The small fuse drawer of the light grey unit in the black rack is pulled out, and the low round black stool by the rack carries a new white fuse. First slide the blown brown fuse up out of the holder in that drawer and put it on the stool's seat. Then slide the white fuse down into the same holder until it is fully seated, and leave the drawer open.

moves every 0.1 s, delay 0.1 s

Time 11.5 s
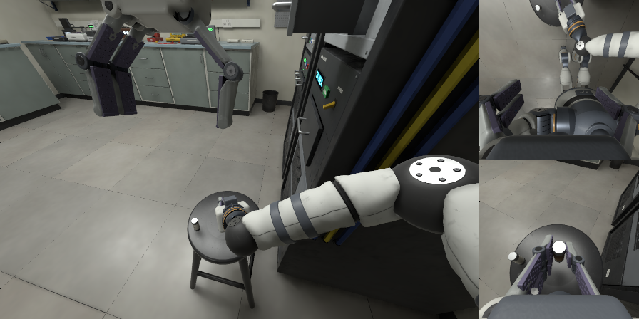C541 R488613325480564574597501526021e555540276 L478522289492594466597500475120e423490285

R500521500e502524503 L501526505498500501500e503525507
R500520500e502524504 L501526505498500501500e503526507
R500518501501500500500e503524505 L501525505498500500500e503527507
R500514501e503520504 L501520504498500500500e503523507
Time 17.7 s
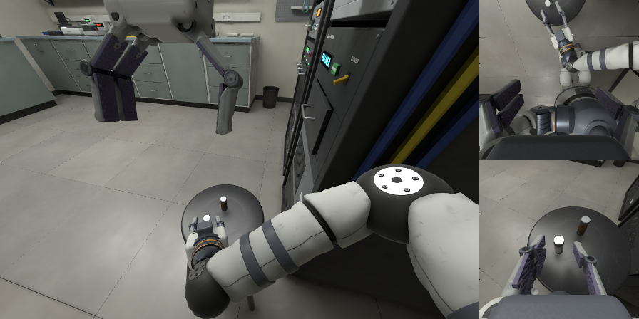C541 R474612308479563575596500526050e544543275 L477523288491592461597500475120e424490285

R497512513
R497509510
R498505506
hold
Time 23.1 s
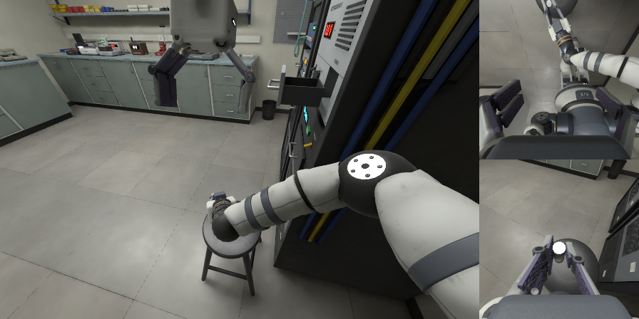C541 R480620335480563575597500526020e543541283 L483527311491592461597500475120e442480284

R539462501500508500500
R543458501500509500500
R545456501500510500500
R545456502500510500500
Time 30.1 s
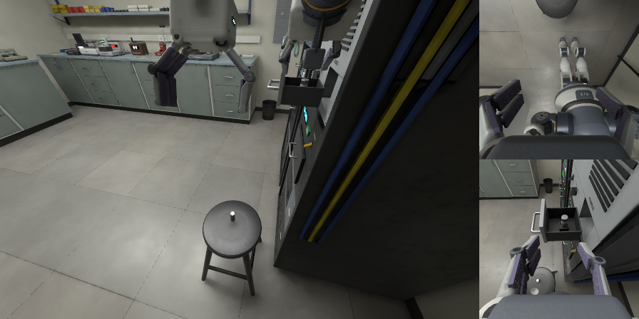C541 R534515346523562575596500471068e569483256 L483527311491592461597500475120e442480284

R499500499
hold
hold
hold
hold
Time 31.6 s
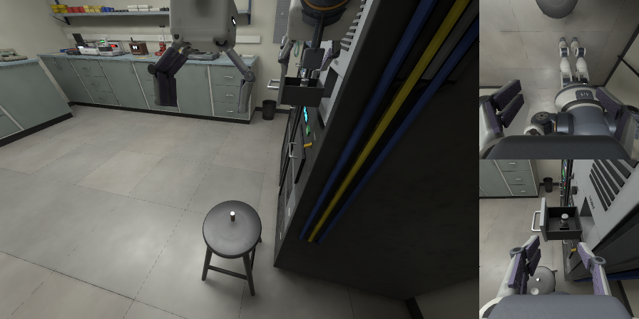C541 R534515346523563574596499471068e569482256 L483527311491592461597500475120e442480284

hold
hold
hold
hold
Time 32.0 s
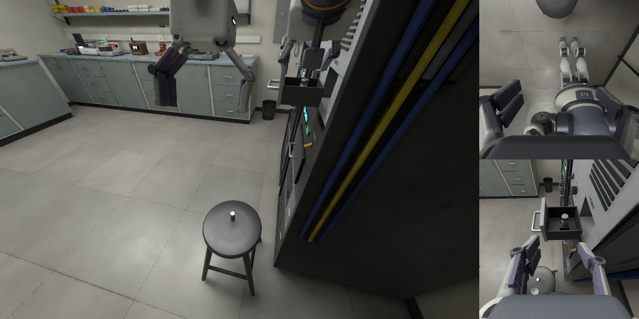C541 R534515346523563574596499471068e569482256 L483527311491592461597500475120e442480284

done
